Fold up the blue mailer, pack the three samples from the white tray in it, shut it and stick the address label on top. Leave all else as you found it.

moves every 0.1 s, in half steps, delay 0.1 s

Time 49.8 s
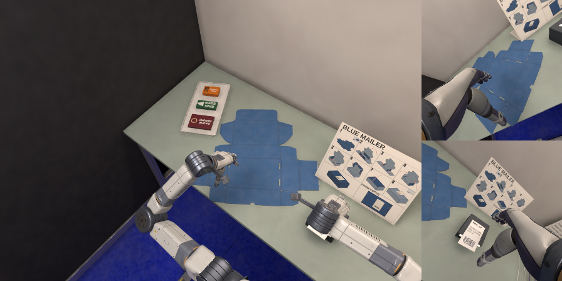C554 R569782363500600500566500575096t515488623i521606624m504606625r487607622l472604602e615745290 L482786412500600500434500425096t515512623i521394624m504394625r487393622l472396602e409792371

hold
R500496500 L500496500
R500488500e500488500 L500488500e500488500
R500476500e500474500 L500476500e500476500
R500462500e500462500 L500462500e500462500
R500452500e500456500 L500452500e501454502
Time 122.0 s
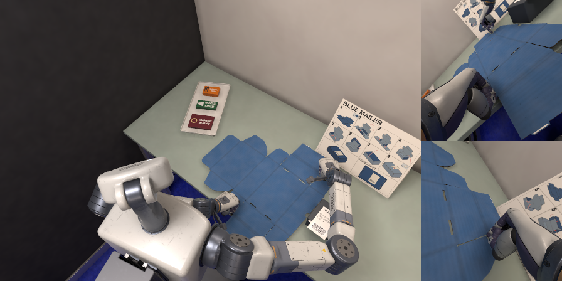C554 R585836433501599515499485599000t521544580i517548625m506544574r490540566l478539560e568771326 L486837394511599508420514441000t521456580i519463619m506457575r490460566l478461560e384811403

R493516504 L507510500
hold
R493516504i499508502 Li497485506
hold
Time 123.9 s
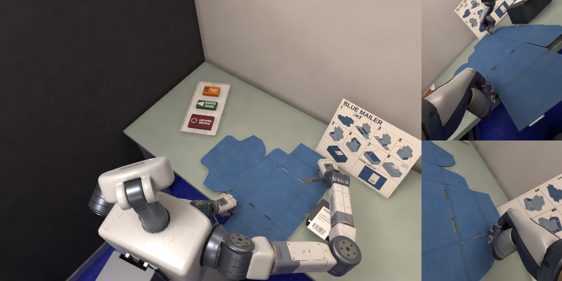C554 R583836432501599516500484599000t521544580i516555627m506544574r490540566l478539560e569769324 L484836393512599508421515441000t521456580i518456622m506457575r490460566l478461560e382812402

R490512495494500502500i502488496 L493508504i500501500
R487512492492502503500i502488496 L487508506
R483510485489502502500 L477506515i499500500
R480508480488502500500 L468506523i500499501
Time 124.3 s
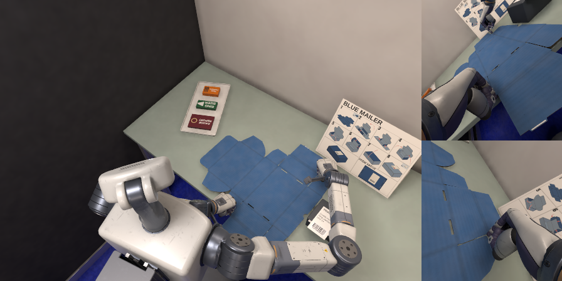C554 R582836431500599513501487599000t521544580i517548625m506544574r490540566l478539560e569769324 L482836394512599508420514441000t521456580i519461621m506457575r490460566l478461560e379811402

R477506468488504500500 L456504538e448476527
R473506458488504500500 L450502547i499496502
R471506448488504500500i501495498 L447502554i499497501
R467506442487504502500 L450502552i499496501
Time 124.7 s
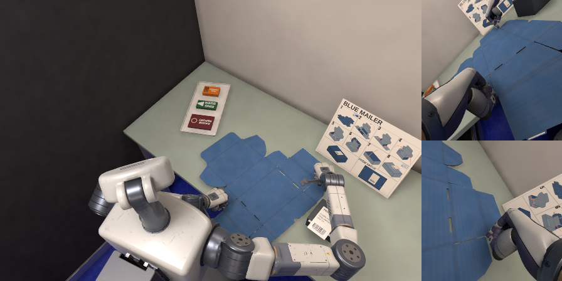C554 R578836424501600506504494600000t521544580i518546624m506544574r490540566l478539560e571766318 L472836401511599508420514441000t521456580i519462620m506457575r490460566l478461560e368806407

R477506446488504503500i501497499 L464502552i499495502
R491504456489504502500 L482502550i498493503
R503504472489504502500 L501502549
R509504485489504502500i500498499 L512502545i498493504
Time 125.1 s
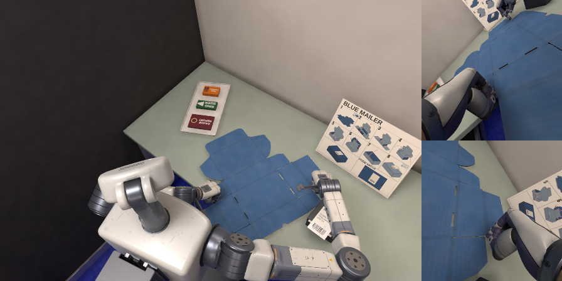C554 R575836415500600499507501600000t521544580i518545624m506544574r490540566l478539560e571763313 L468837411511599508420514441000t521456580i519463619m506457575r490460566l478461560e361801411

R510504493i500499499 L514502541e510488522
R511504498496500501500 L514502541i498492504
Ri500501500 L511502543i499494503
Ri499501501 L509502544i498493503
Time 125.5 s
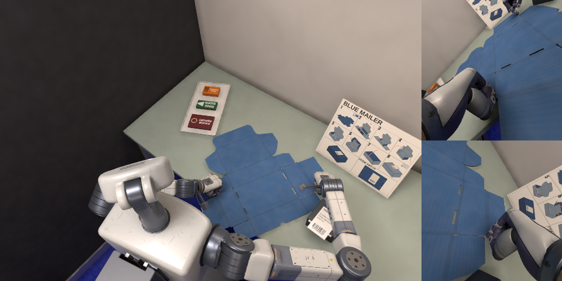C554 R577836414500600495508505600000t521544580i518545623m506544574r490540566l478539560e572763313 L469836419511599508420514441000t521456580i519463620m506457575r490460566l478461560e362799415

R497504502i499502501 L503502546i498492503
R489504502i499501500 L498502552
R478504500i500501500 L490502559i498490504
R470504494i500500499 L485502562
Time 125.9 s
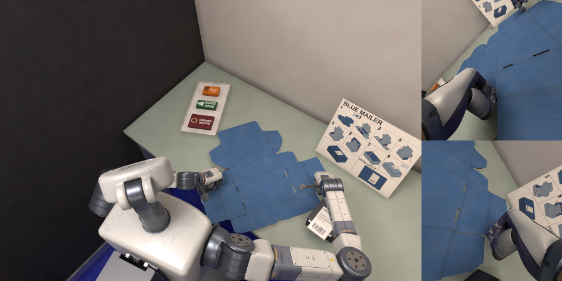C554 R576836413500600495508505600000t521544580i518546623m506544574r490540566l478539560e572763313 L469836428511599508420514441000t521456580i519461620m506457575r490460566l478461560e361795418

R464504481i499501500 L486502571
R462504470i499502501 L493502574
R455504465i500497499 L497502580e499470527
R450506468i500499500 L497502580i498493503e499470527
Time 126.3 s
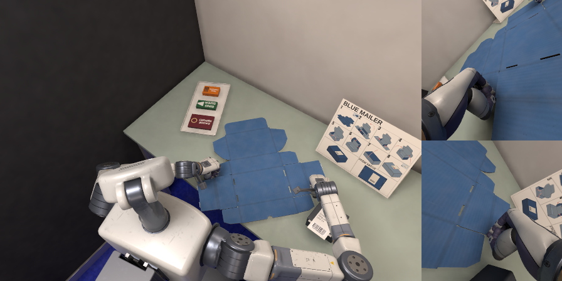C554 R570836408501600495508505600000t521544580i517547624m506544574r490540566l478539560e572761308 L467836442511599508420514441000t521456580i519460620m506457575r490460566l478461560e358790423

R439506473i500497499 L491502582
R426504479i500497499 L482502579
R418502484i501496498 L476502577i499494503
R414502489 L474502574i499495502
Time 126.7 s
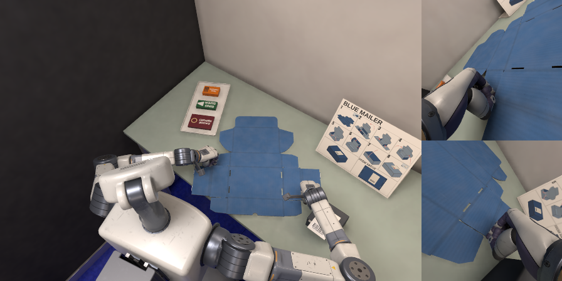C554 R557836403500600495508505600000t521544580i519540621m506544574r490540566l478539560e571761305 L463836457511599508420514441000t521456580i519459621m506457575r490460566l478461560e357784427

R416500492 L476504573i499496502
R415500493501500502500 L478504569i499497502
R415498493504500502500i499502501 L480504565
R416498495507498500500i499503502e493522507 L481504562i499498501
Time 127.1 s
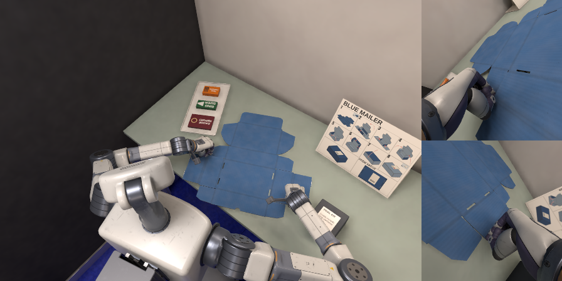C554 R543837401500600495508505600000t521544580i519537619m506544574r490540566l478539560e570764305 L459836470511599508420514441000t521456580i519459621m506457575r490460566l478461560e355780429

R428500496507496500500 L487504554i499497501
R441500498508496502500i499504502 L491504544
R458502498508496502500 L497502528
R474502500510496501500 L499502517i499497501
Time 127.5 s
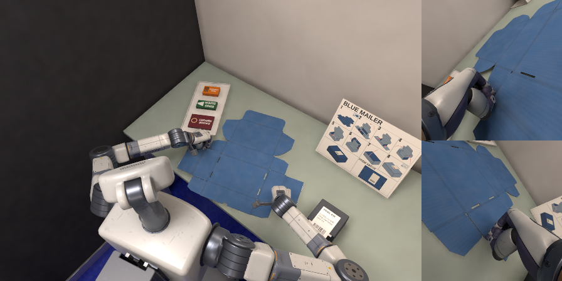C554 R530836400500600501505499600000t521544580i519538620m506544574r490540566l478539560e569768305 L456836480511599508420514441000t521456580i518458622m506457575r490460566l478461560e356777432

R486502500509496499500i499505502 L500502507
R494502499507496500500 L501502504
R501500490507496500500i499506503 L498502511
R507498481508498502500 L494500520i500499501
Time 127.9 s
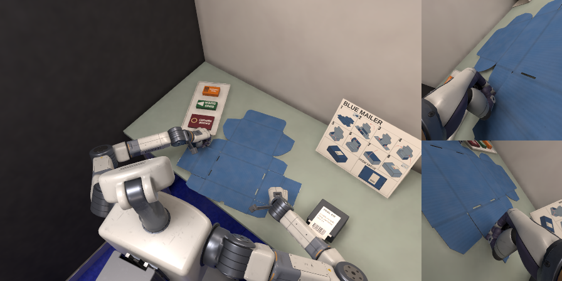C554 R528836400500600506502494600000t521544580i519540620m506544574r490540566l478539560e568768303 L456836482511599508420514441000t521456580i518458622m506457575r490460566l478461560e357776432

R510498479i499504502 L491496523
R510494482 L492492517i500501500
R506482491i499501501 L495482510i499499501
R502466496i499503502 L498466504i499496501
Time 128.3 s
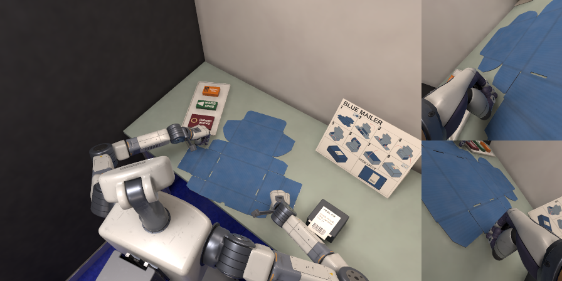C554 R530835396500600508502492600000t521544580i518544623m506544574r490540566l478539560e569765299 L455835485511599508420514441000t521456580i518457623m506457575r490460566l478461560e357775433

R500436500i499504502 L500436500e488470510
R500418500 L500416500e487462513
R500438500 L500438500e489472509
R500474500500498500500 L500474500
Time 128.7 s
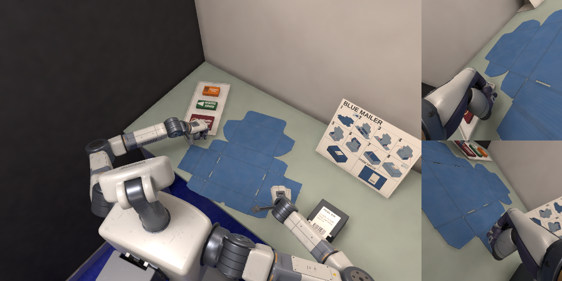C554 R530821396500600509502491600000t521544580i517548625m506544574r490540566l478539560e571758297 L455821485511599509420514441000t521456580i518455624m506457575r490460566l478461560e354769435

hold
hold
hold
R515478533504500499500 L506468524504498495500
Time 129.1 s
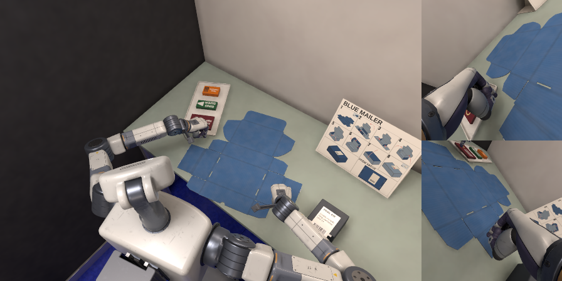C554 R530821396500600508502492600000t521544580i517548625m506544574r490540566l478539560e571758297 L455821485511599508420514441000t521456580i518455624m506457575r490460566l478461560e354769435

R530456569509500499500 L514436551506498491500
R541444593512500500500 L519414569510498489500
R541446593512500500500 L521418570510498489500
R542446590512500500500 L519418566510498489500
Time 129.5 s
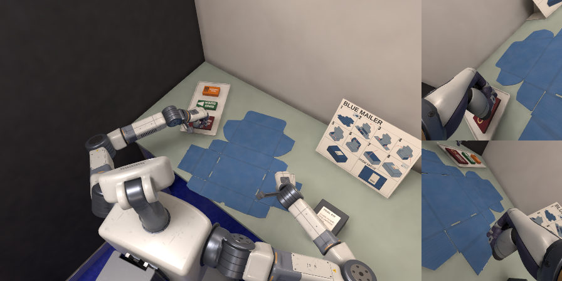C554 R537812412500599515501485599000t521544580i517548625m506544574r490540566l478539560e572760305 L458807497517598514422522441000t521456580i518455624m506457575r490460566l478461560e357765438

R541442588512500500500e504504557 L519416566508498487500
R541444588512500500500e502502558 L516416566508498487500
R540444591512500500500e501500561 L519418566510498489500
R540446591512500500500 L519420566510496489500
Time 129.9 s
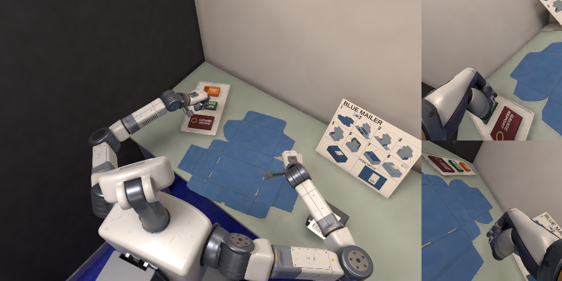C554 R545801430500597522501478597000t521544580i517548625m506544574r490540566l478539560e572761317 L462790510525595520425532442000t521456580i518455624m506457575r490460566l478461560e363760442

R542444590512500500500 L519418566510496489500
R541444588514500500500 L518416567510496489500
R541446588513500498500 L516422561510498489500
R541446588512500500500 L512450540
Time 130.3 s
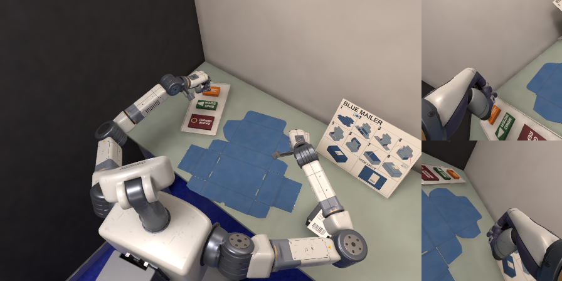C554 R553789448500595530501470595000t521544580i517548625m506544574r490540566l478539560e571761330 L466774523531591526429541442000t521456580i518455624m506457575r490460566l478461560e372755446

R539444589512500500500 L504480517
R539444589512502500500
R540444591513502498500
R542444590513500498500 L500500500
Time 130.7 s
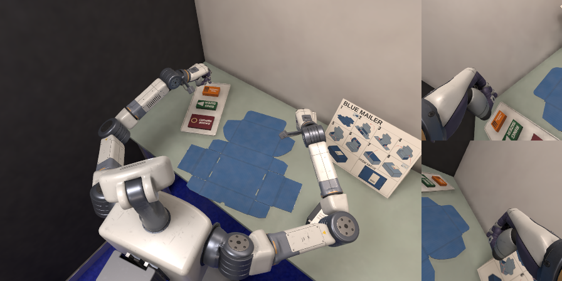C554 R560780464500593536501464593000t521544580i517548625m506544574r490540566l478539560e569760341 L467771526532591527430542443000t521456580i518455624m506457575r490460566l478461560e373754447

R540450584512500500500
R526466555
hold
hold
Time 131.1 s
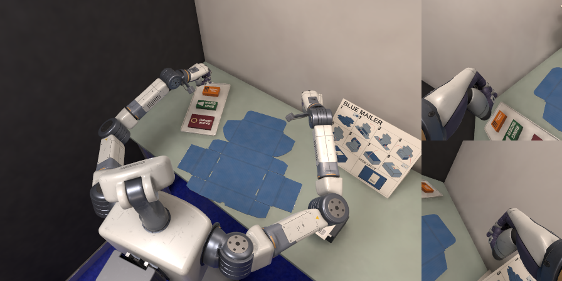C554 R566771478500591542501458591000t521544580i517548625m506544574r490540566l478539560e564756356 L467772526532591527430542443000t521456580i518455624m506457575r490460566l478461560e373754447

R501500497502500499500
hold
hold
R498502501
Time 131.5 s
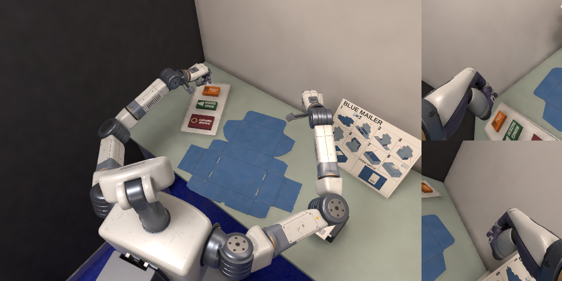C554 R567771478500591542501458591000t521544580i517548625m506544574r490540566l478539560e564756356 L467771526532591527430542443000t521456580i518455624m506457575r490460566l478461560e373755447

hold
B500499499
B498493493
B494481480
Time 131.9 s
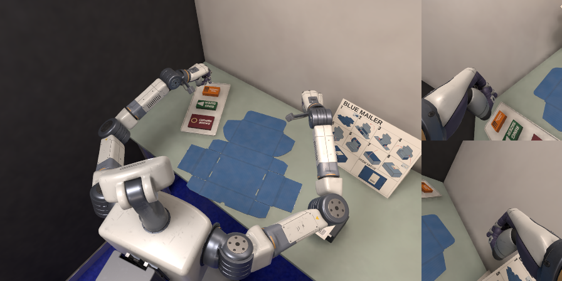C554 R568771477501591542501458591000t521544580i517548625m506544574r490540566l478539560e565756354 L468772525533591527429542443000t521456580i518455624m506457575r490460566l478461560e375754447

B491467466
B488454453
B487445444
B488439438
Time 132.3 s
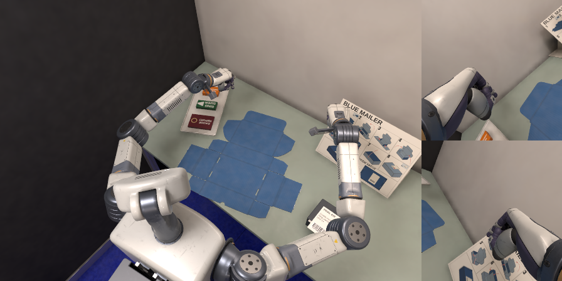C554 R593771452505591542511458590000t521544580i517548625m506544574r490540566l478539560e575756336 L500772511535591523424542451000t521456580i518455624m506457575r490460566l478461560e393755443

B491439438
B494441441
R497500502500500500500 B497448448
B500459458
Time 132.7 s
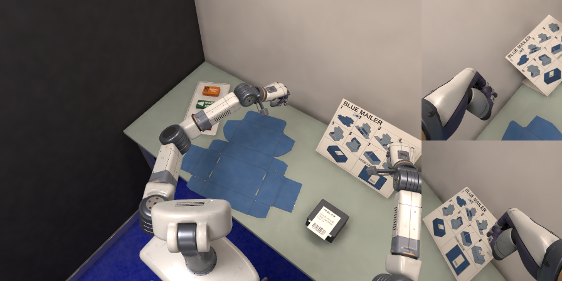C554 R639771401513591540528458586000t521544580i517548625m506544574r490540566l478539560e600756286 L559771477538591516416542466000t521456580i518455624m506457575r490460566l478461560e445754430

B501472471
B500486485
L489502509
hold
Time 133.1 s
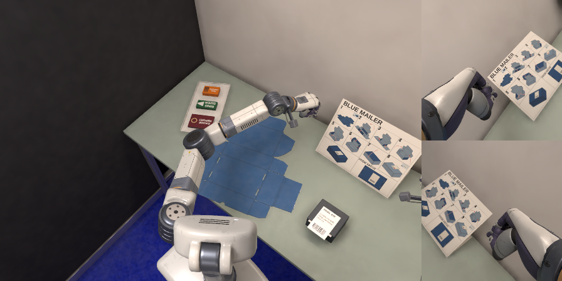C554 R651772385515590540533457584000t521544580i517548625m506544574r490540566l478539560e605756273 L575771465539591514414542471000t521456580i518455624m506457575r490460566l478461560e459754426

R496498505 L496502505499500498500
hold
hold
L502498496
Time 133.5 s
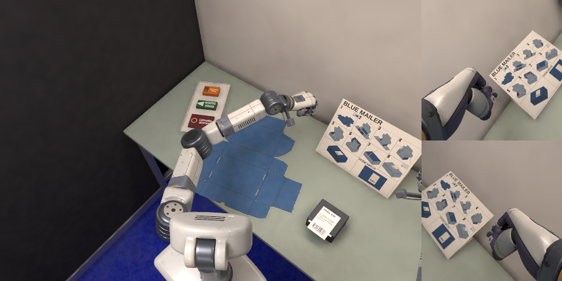C554 R650771387515591540533458585000t521544580i517548625m506544574r490540566l478539560e604756274 L574771467540591514414542471000t521456580i518455624m506457575r490460566l478461560e458755426

hold
hold
hold
hold
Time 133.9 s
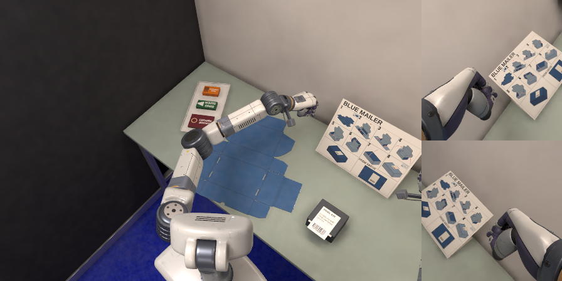C554 R650771387515591539533458585000t521544580i517548625m506544574r490540566l478539560e605756273 L573771467540591514414542471000t521456580i518455624m506457575r490460566l478461560e458755426

hold
R500504500 L500504500
R498514501e500514500 L498514501e500514500
R500528500e500530500 L500530500e500530500
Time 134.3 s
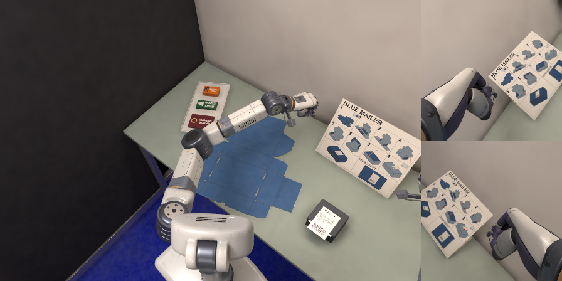C554 R650772387515591540533458584000t521544580i517548625m506544574r490540566l478539560e605756273 L574772467540591514414542471000t521456580i518455624m506457575r490460566l478461560e458755426

R500542500e500544500 L500544500e500544500
R503552501e500548500 L503552501e500548500
R500558500e499552498 L500556500e499552498
R500554500e499548498 L500552500e500548500
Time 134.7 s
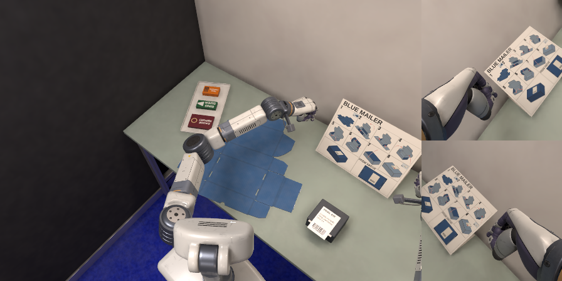C554 R650782387515591539533458585000t521544580i517548625m506544574r490540566l478539560e604767273 L574782467540591514414542471000t521456580i518455624m506457575r490460566l478461560e458765426

R500546500e500546500 L500546500e500546500
R500546500e500546500 L500548500e500548500
R500548500e500548500 L500550500e500548500
R500548500e500548500 L500548500e500548500
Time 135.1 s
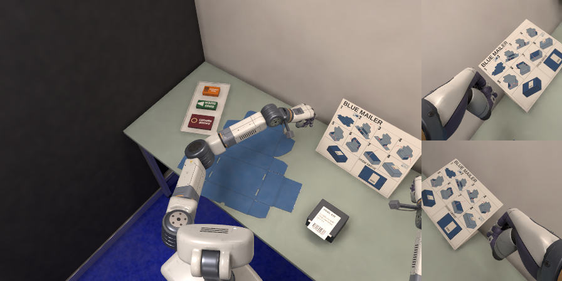C554 R650792387515591540533458584000t521544580i517548625m506544574r490540566l478539560e604776273 L574792467540591514414542471000t521456580i518455624m506457575r490460566l478461560e458774426

R500544500e500546500 L500544500e500546500
R500544500e500546500 L500544500e500546500
R500544500e500546500 L500546500e500546500
R500546500e500546500 L500546500e500546500
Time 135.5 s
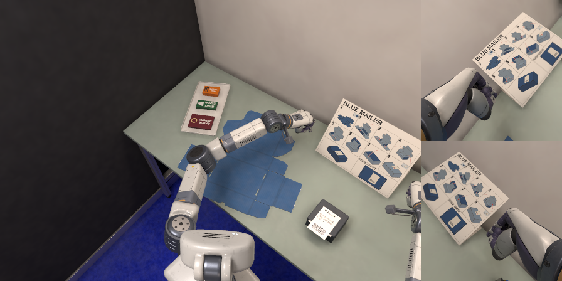C554 R650801387515591540533458584000t521544580i517548625m506544574r490540566l478539560e604785273 L574801467540591514414542471000t521456580i518455624m506457575r490460566l478461560e458784426

R500544500e500544500 L500544500e500544500
R500542500e500544500 L500542500e500542500
R500534500e501540502 L500534500e501540502
R500520500e501526502 L500520500e501528502
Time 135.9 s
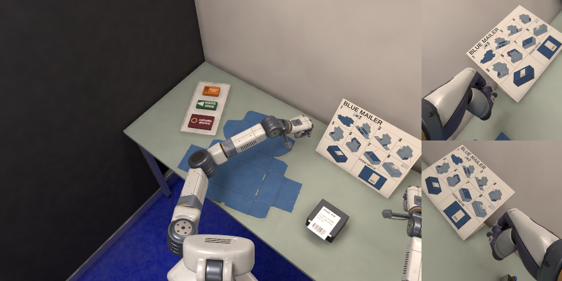C554 R650809387515591540533458584000t521544580i517548625m506544574r490540566l478539560e604794273 L574809467540591514414542471000t521456580i518455624m506457575r490460566l478461560e458792426

hold
hold
hold
hold
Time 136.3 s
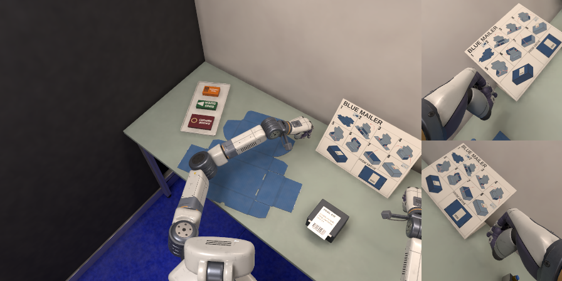C554 R650810387515591540533458584000t521544580i517548625m506544574r490540566l478539560e605795273 L574810467540591514414542471000t521456580i518455624m506457575r490460566l478461560e458794426

hold
R500544507 L499544503
R500582512 L502582506
R504596521 L509596511
